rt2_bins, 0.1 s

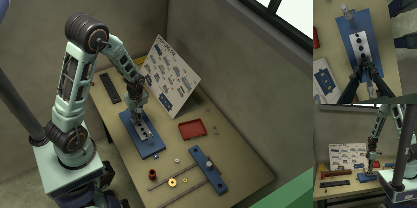R 344 119 90, 0 0 -100, -100 0 0, 16. Base. Camera 91 -506 1099, 30 52 -80, 88 -48 2

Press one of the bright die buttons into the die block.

0 128 128 126 128 128 128 255 128 128 128
